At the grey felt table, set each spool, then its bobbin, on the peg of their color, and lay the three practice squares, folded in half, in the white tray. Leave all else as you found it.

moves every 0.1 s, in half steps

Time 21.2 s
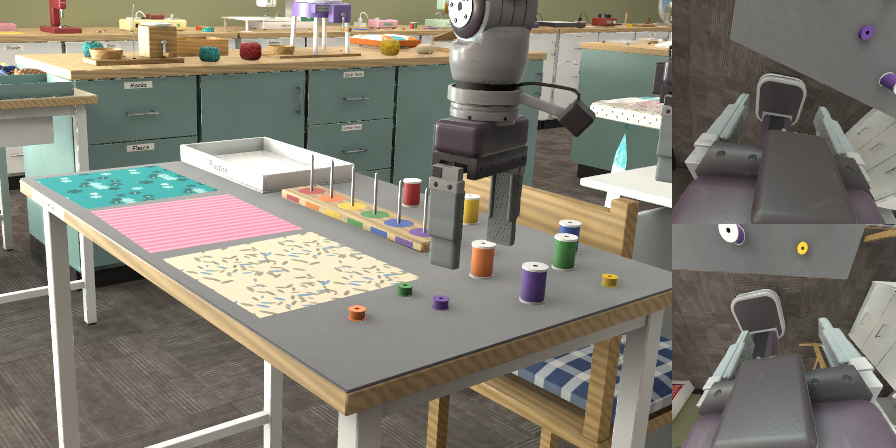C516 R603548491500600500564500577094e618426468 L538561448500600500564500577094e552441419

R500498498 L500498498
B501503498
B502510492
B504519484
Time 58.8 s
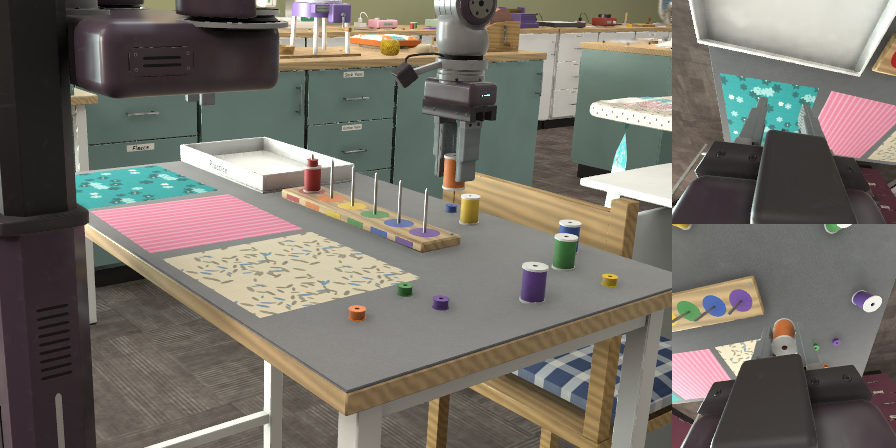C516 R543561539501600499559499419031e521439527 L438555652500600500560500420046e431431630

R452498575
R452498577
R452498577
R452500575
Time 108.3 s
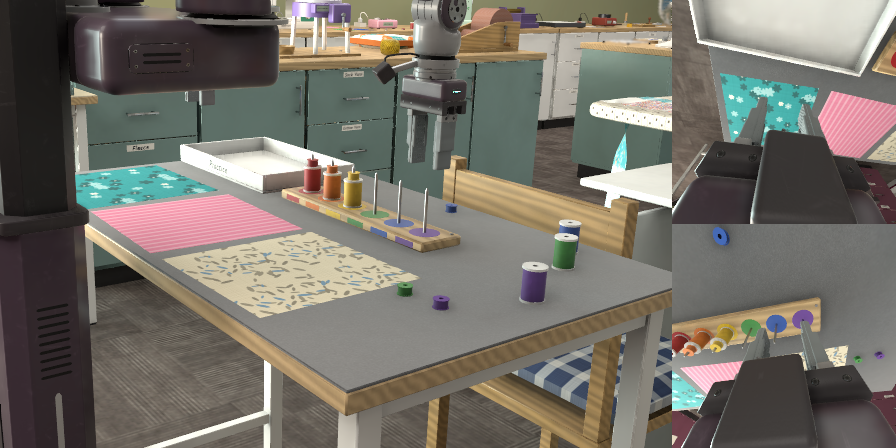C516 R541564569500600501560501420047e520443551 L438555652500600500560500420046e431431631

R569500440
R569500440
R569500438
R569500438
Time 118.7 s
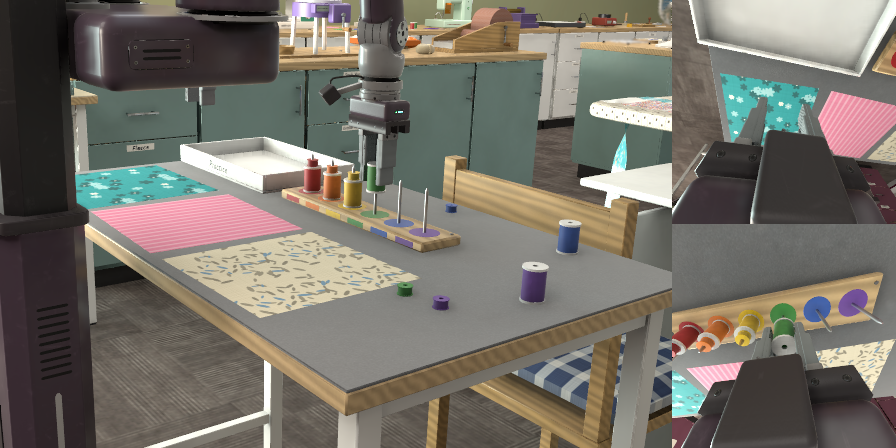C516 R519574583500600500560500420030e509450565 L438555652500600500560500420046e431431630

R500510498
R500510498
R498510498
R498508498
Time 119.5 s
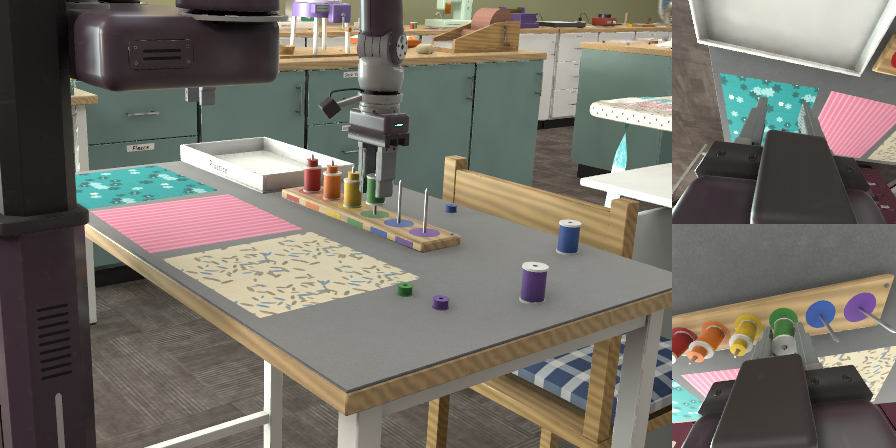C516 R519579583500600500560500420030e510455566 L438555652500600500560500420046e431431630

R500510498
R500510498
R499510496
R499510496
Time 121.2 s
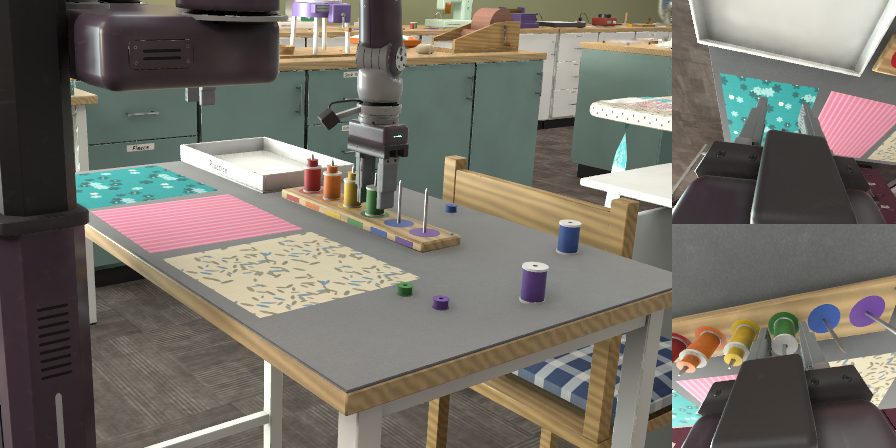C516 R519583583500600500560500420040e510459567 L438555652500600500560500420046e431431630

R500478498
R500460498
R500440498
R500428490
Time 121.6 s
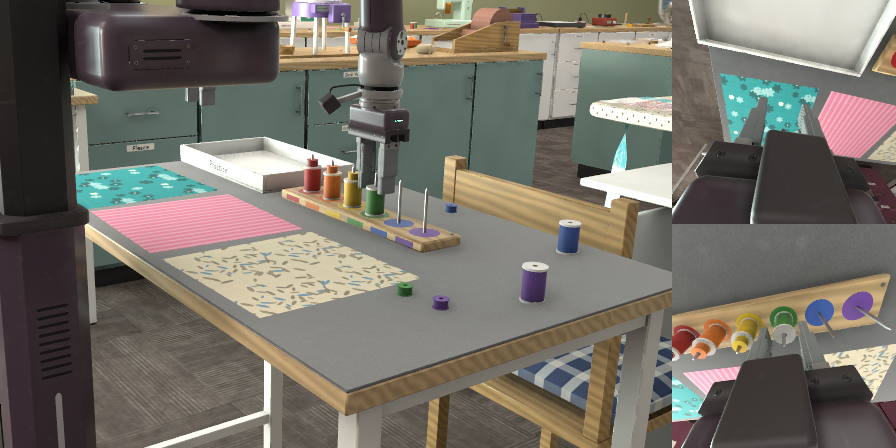C516 R520575583500600500560500420040e509451565 L438555652500600500560500420046e431431630

R503426478
R508442457
R513470433
R516490418
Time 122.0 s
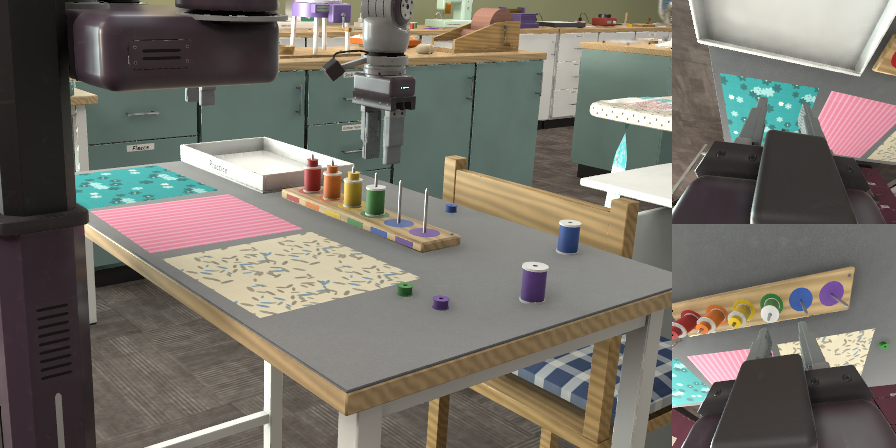C516 R521564574500600500560500420040e509440557 L438555652500600500560500420046e431431630

R517498414
R517500414
R515500413
R515498413
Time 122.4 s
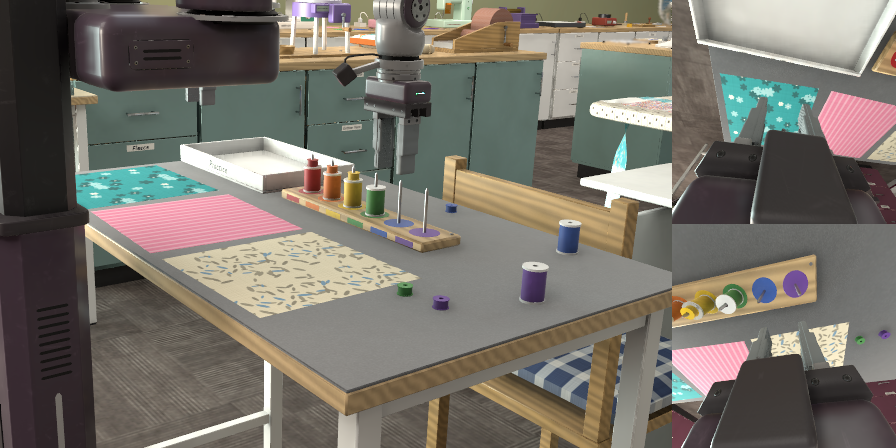C516 R525564556500600500560500420040e517438548 L438555652500600500560500420046e431431631

R515498413
R517500416
R515502415
R511506416
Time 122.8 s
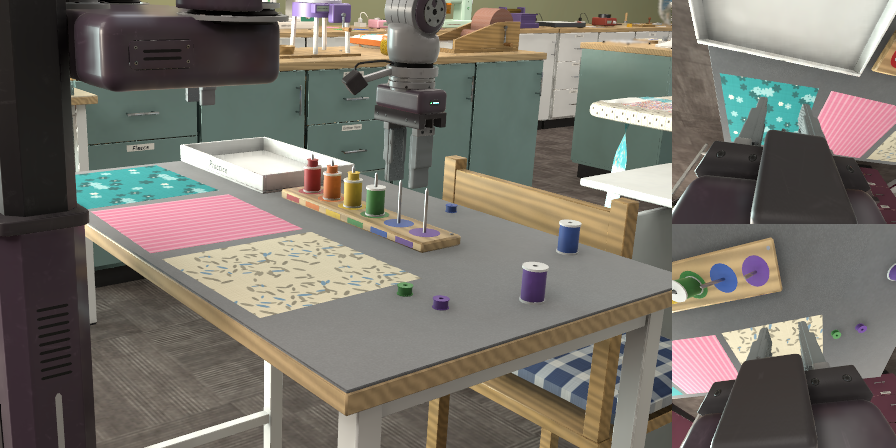C516 R528565538500600501560501420040e523438534 L438555652500600500560500420046e431431631

R506510417
R500514416
R496520417
R493524421
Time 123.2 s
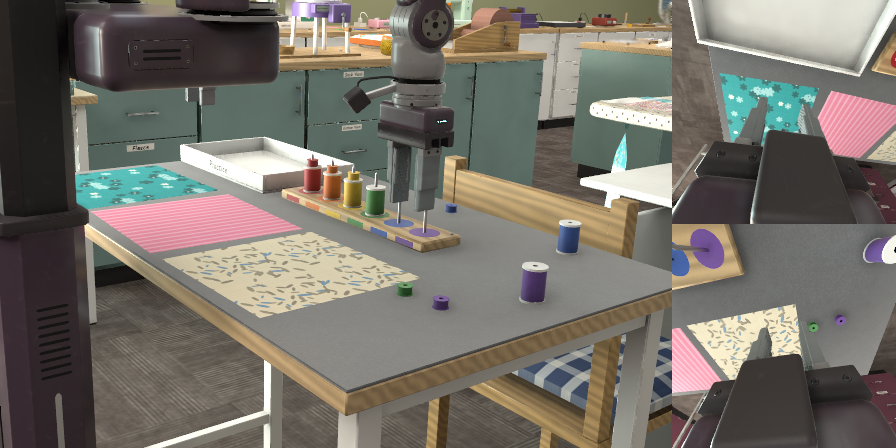C516 R529568520500600501560500420040e523442518 L438555652500600500560500420046e431431631

R491528422
R490534428
R491544441
R492546461
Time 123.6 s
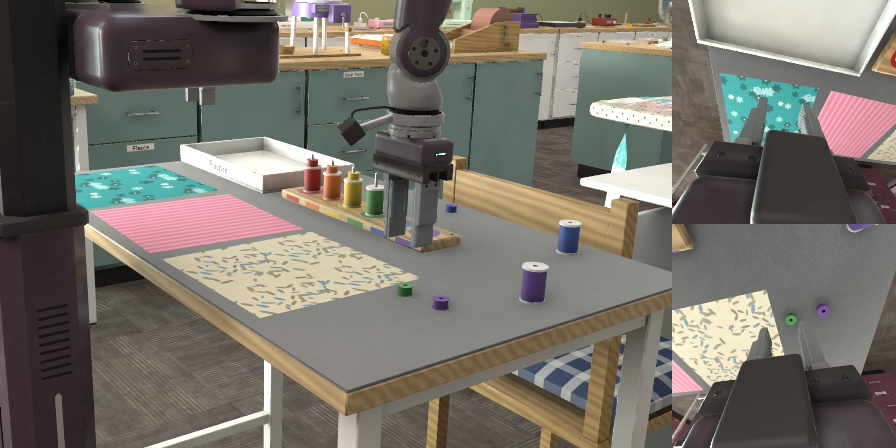C516 R527575506500600500560500420040e522449505 L438555652500600500560500420046e431431631

R496540483
R497526493
R498512498
R498502500
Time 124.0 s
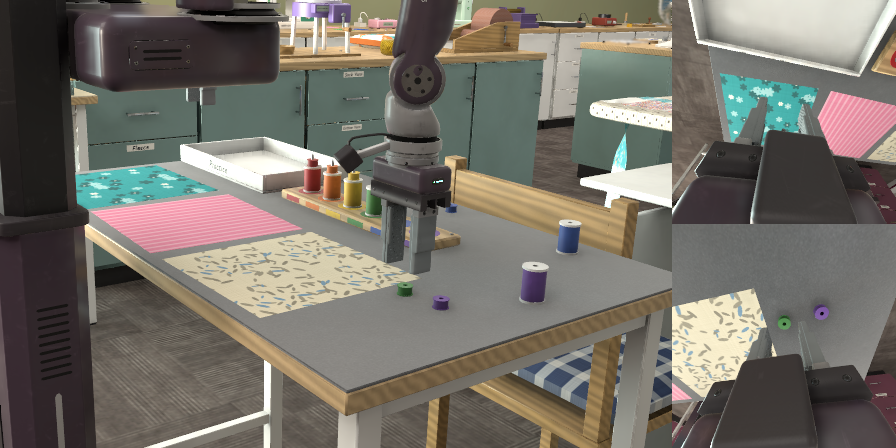C516 R526582503500600500560500420040e525456502 L438555652500600500560500420046e431431631

hold
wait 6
R498500500
hold
hold
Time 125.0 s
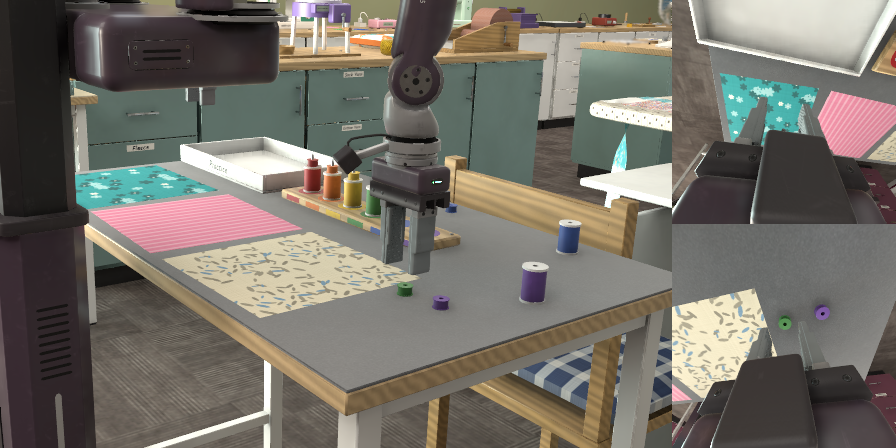C516 R526583503500600500560500420040e525456503 L438555652500600500560500420046e431431631

hold
R498504498500500500497
R498510498
R498516498502500500497
R498522498
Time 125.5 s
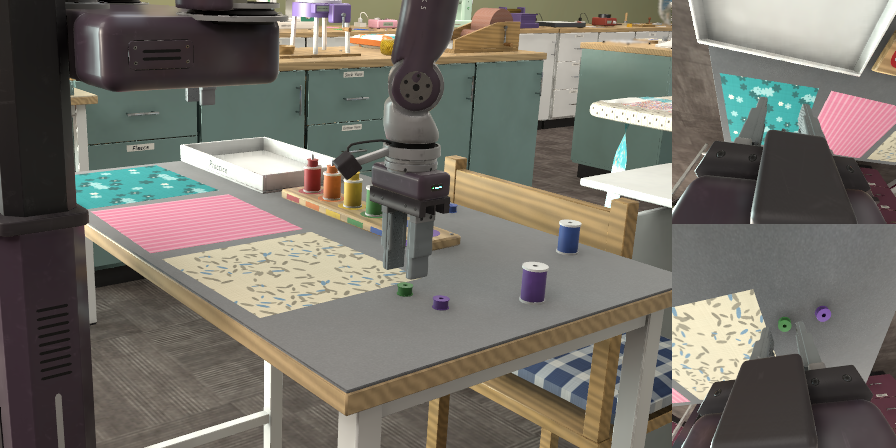C516 R526584503500600500560500420034e526458502 L438555652500600500560500420046e431431631

R500526498500500500497
R500524498
R498518500
R498512500
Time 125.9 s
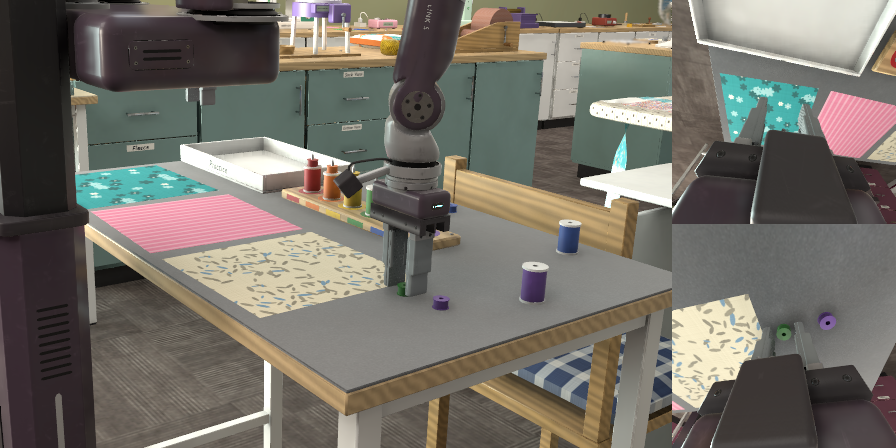C516 R527590502500600500560500420031e527463502 L438555652500600500560500420046e431431631

hold
hold
hold
hold
R498500500500500498497
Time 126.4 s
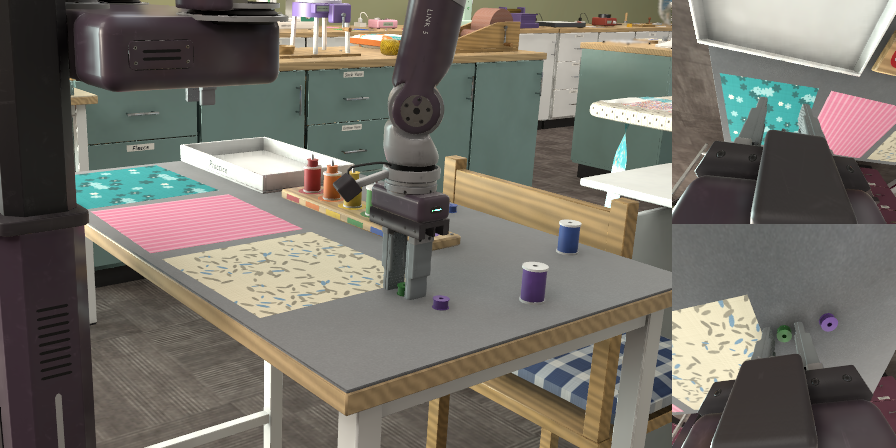C516 R526591502500600500560500420031e527464502 L438555652500600500560500420046e431431631

hold
R498498498500500500497
hold
R500498500500500500497
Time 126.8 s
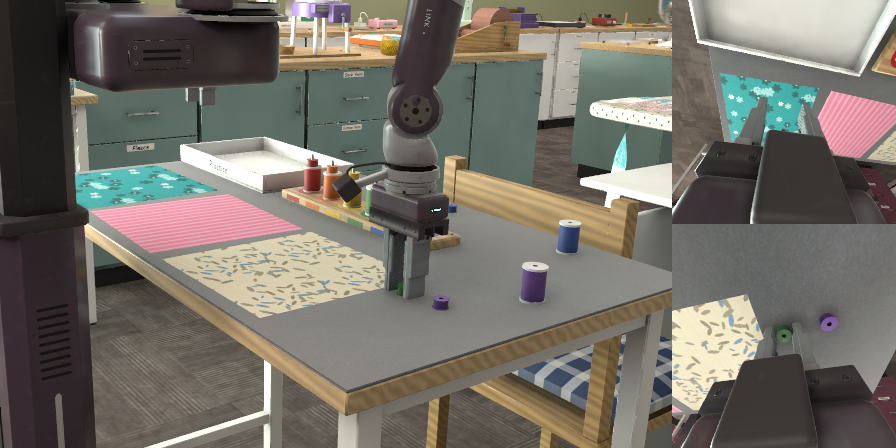C516 R526591502500600500560500420026e527464502 L438555652500600500560500420046e431431631

hold
R498500500500500500497
hold
R498498498500500500497
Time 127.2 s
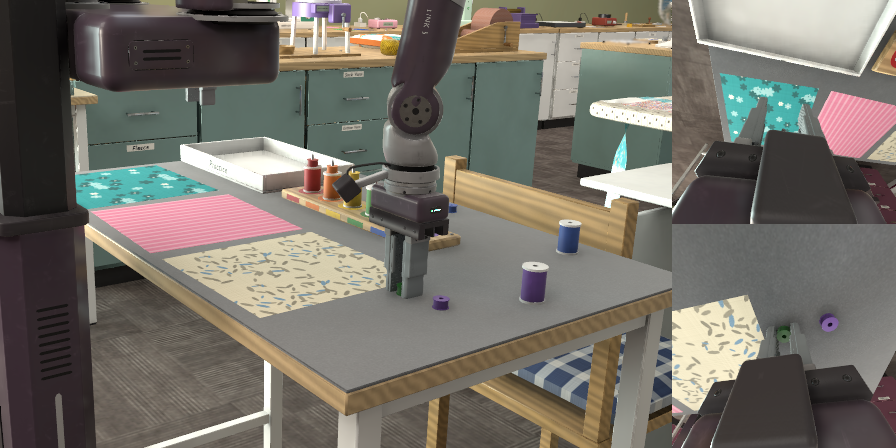C516 R526591502500600500560500420020e527464502 L438555652500600500560500420046e431431631

hold
R498498500500500500497
R498500500
R500500500500500500497
hold
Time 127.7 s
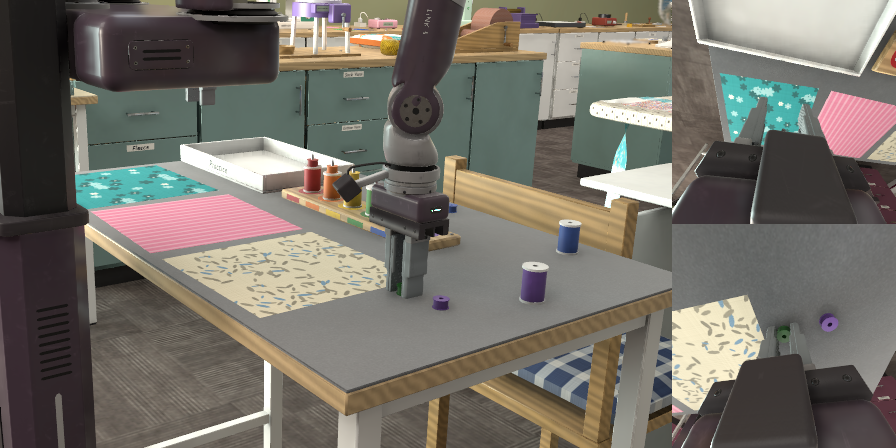C516 R526591502500600500560500420019e527464502 L438555652500600500560500420046e431431631

hold
R498486498
R498470500
R499450506
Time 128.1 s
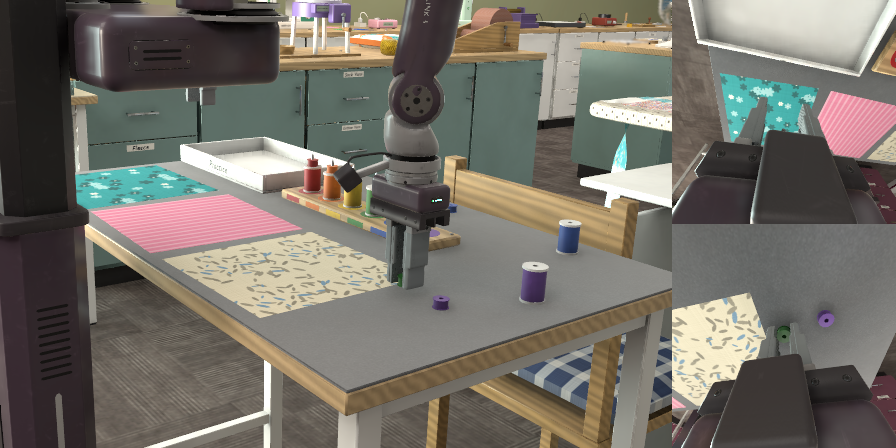C516 R526587503500600500560500420019e526461502 L438555652500600500560500420046e431431631

R501438515
R505436532
R507442551e491444547 Le500500498
R510450564
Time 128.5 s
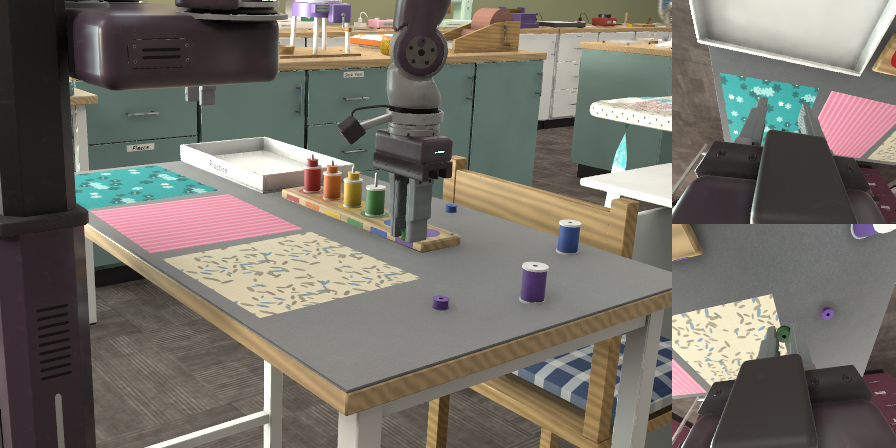C516 R527575509500600500560499420019e523448509 L438555652500600500560500420046e431431630

R511458570
R508464574
R505468577
R502474580
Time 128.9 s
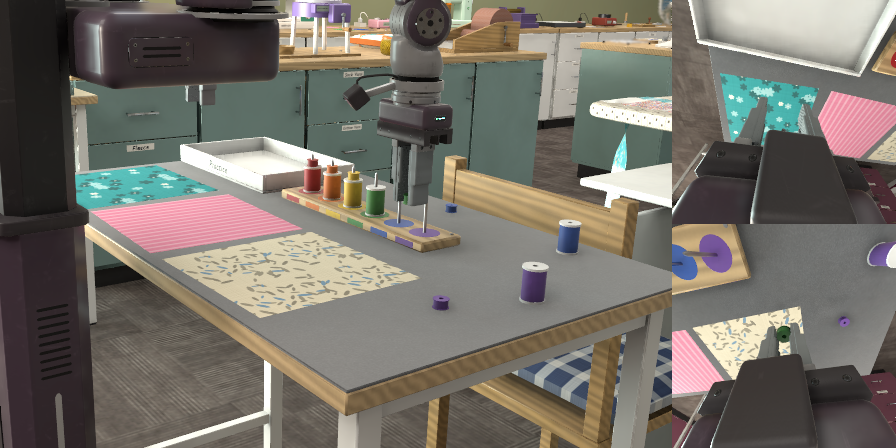C516 R529567525500600500560500420019e521441522 L438555652500600500560500420046e431431630

R498480582
R494488583e467494556
R489494584e461502553
R485496583e466506552
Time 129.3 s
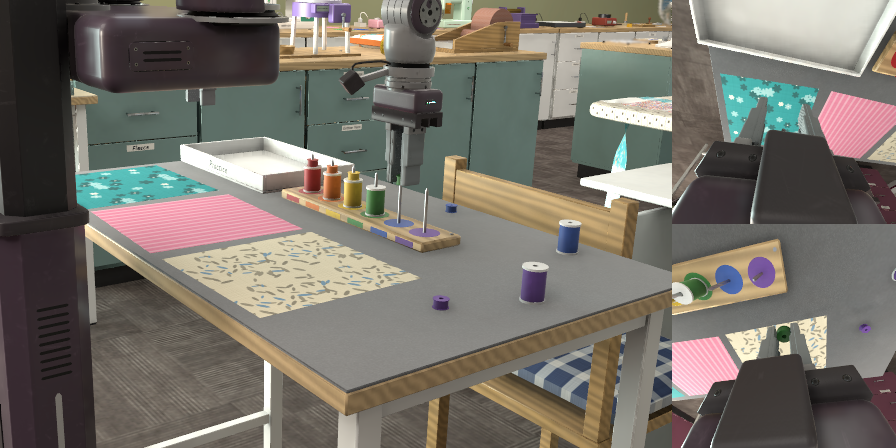C516 R527565545500600499560499420019e515439535 L438555652500600500560500420046e431432630

R484498582e473506549 Le503498507
R484500582
R485500585
R483500584
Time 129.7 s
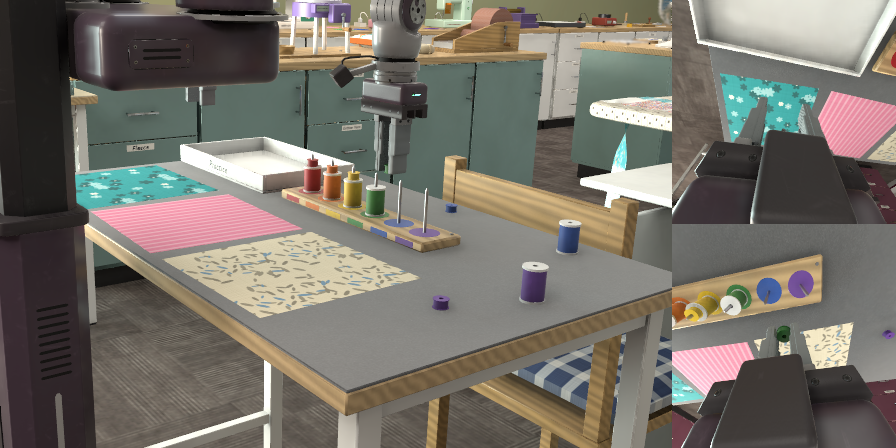C516 R523565563500600499560499420019e509441545 L438555652500600500560500420046e431431631

R484500582
R485502577
R486506571
R490510553
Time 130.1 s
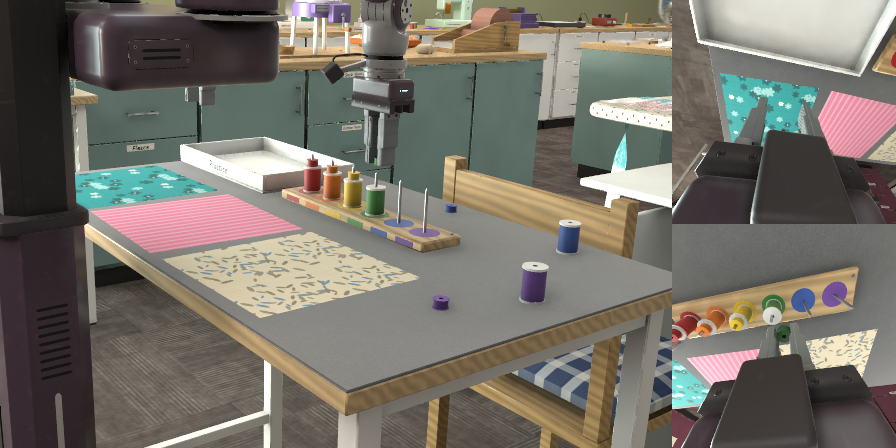C516 R520566579500600499560499420019e505444554 L438555652500600500560500420046e431431630

R492510535
R496506516
R499502504
hold
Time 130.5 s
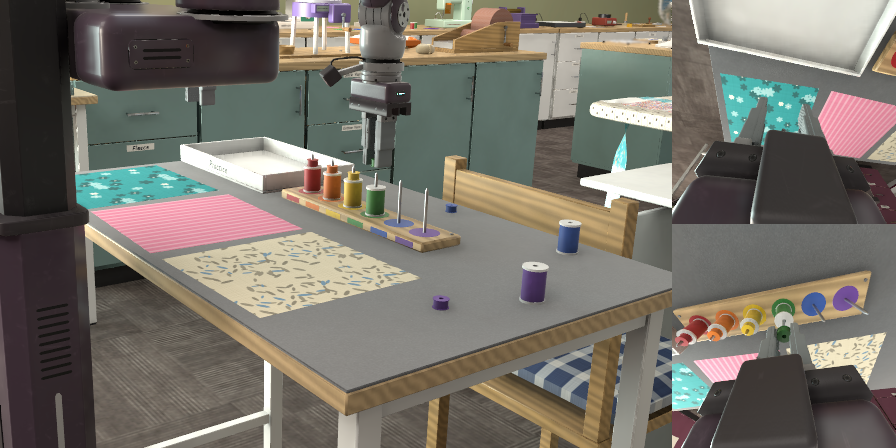C516 R520567583500600500560500420019e504447557 L438555652500600500560500420046e431431630

R498498498
hold
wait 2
R501498496
hold
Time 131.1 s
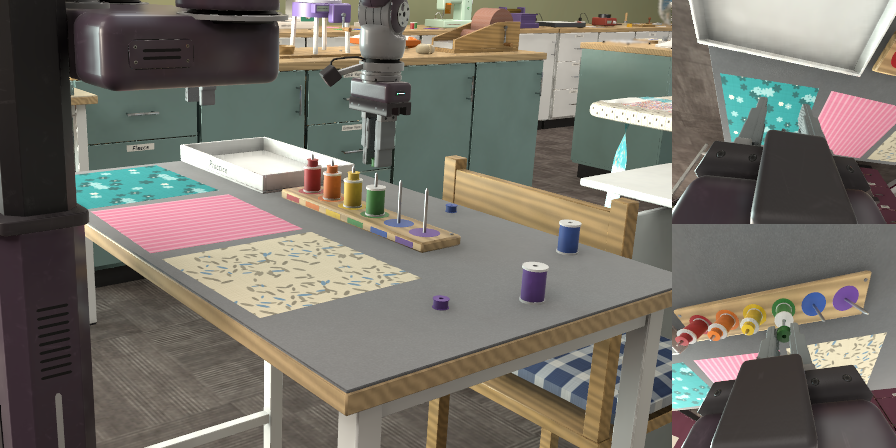C516 R520567583500600500560500420019e504447557 L438555652500600500560500420046e431431630

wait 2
R498500498
R498506498
R500510498
R500510498
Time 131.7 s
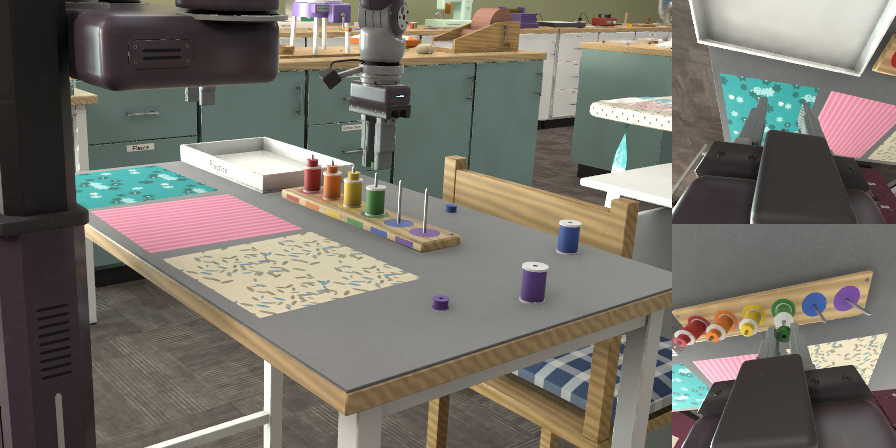C516 R519568583500600500560500420019e504448557 L438555652500600500560500420046e431431630

R500508498
R499510496
R499510496
R498510498
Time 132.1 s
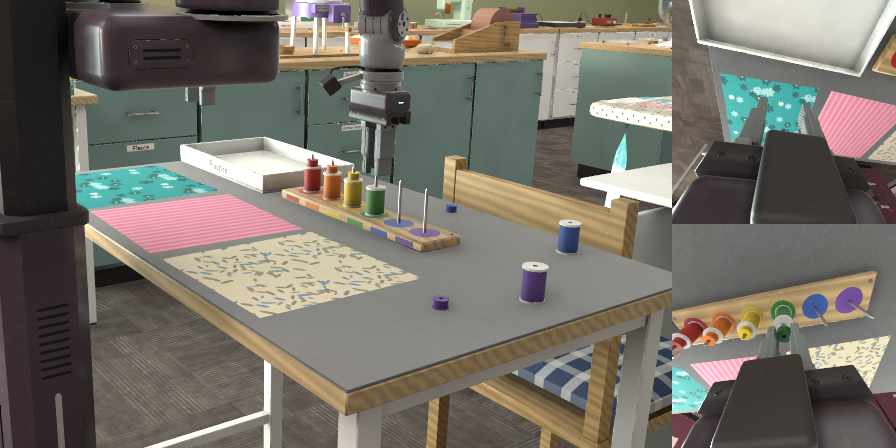C516 R519571583500600500560500420019e505450558 L438555652500600500560500420046e431431630

R500510498
R501510496
R500510498
R501510496
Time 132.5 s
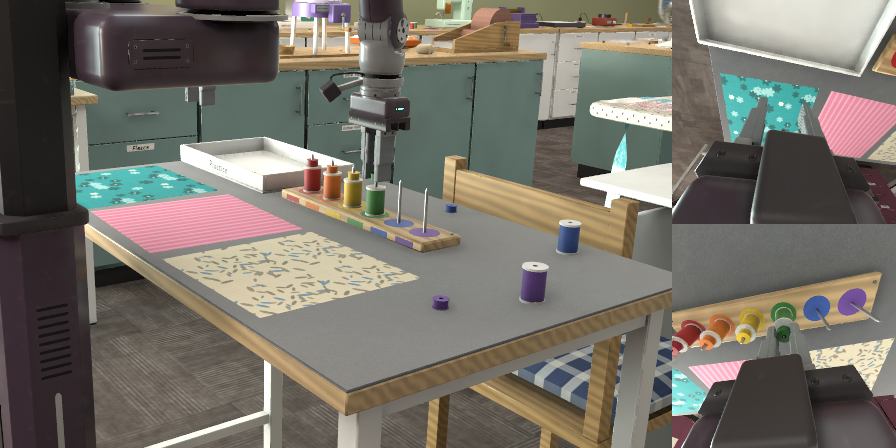C516 R519573583500600500560500420019e505452559 L438555652500600500560500420046e431431630

R500508498
R499508496
R499506496
hold
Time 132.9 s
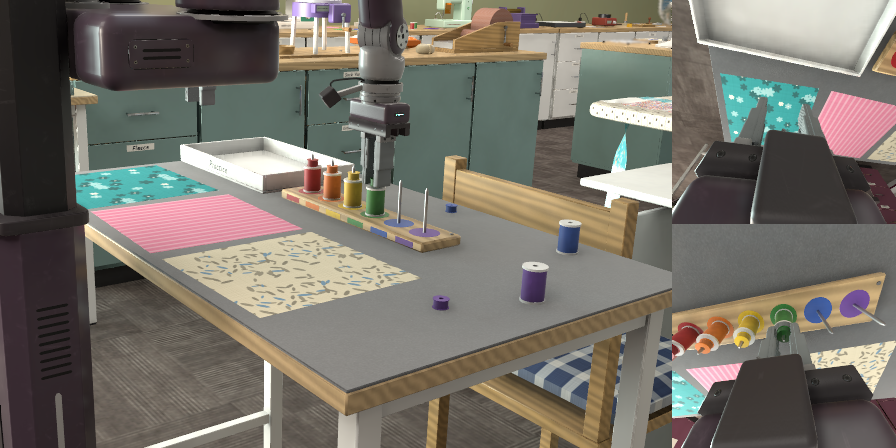C516 R519575583500600500560500420019e505453559 L438555652500600500560500420046e431431630

hold
hold
R500498498500500500527
hold
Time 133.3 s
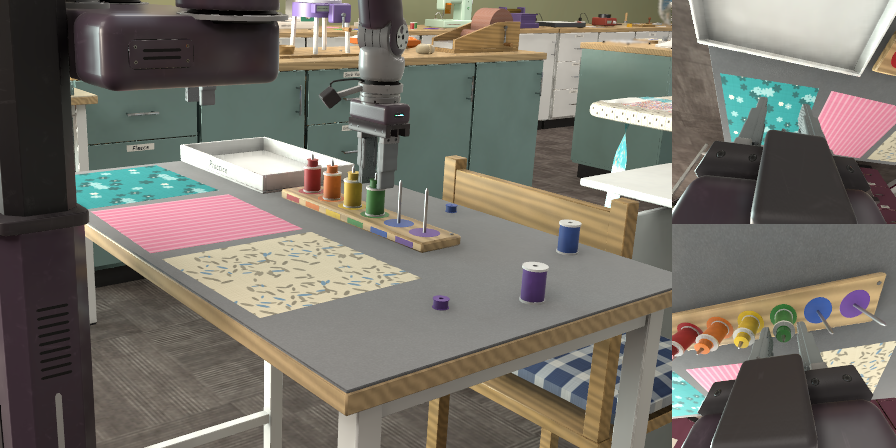C516 R520575583500600500560500420047e506454559 L438555652500600500560500420046e431431630

R500498498
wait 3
R498492498
R498478498
R505460495
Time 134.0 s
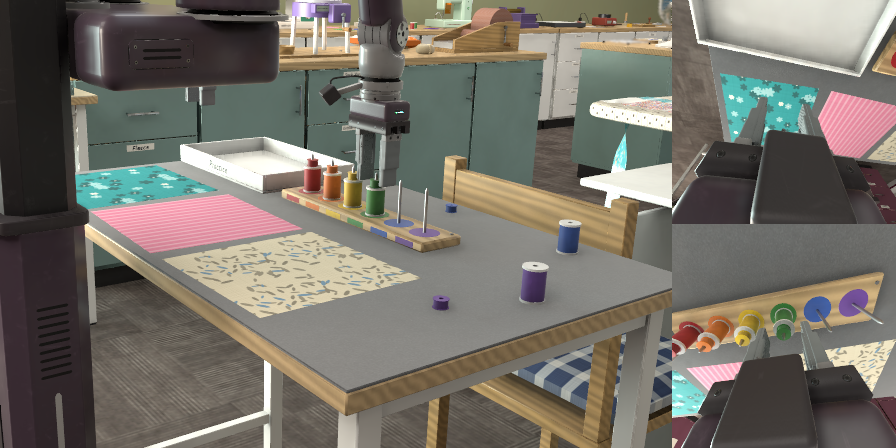C516 R519573583500600500560500420046e505452559 L438555652500600500560500420046e431431630

R517442489
R537448480
R562472469
R578492462
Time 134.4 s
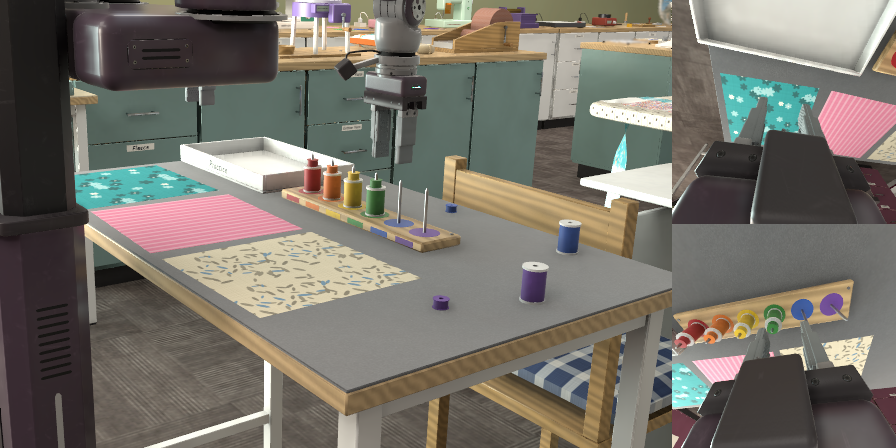C516 R527564579500600500560500420046e508445553 L438555652500600500560500420046e431431630

R584500462
R584500462
R583500459
R581500459
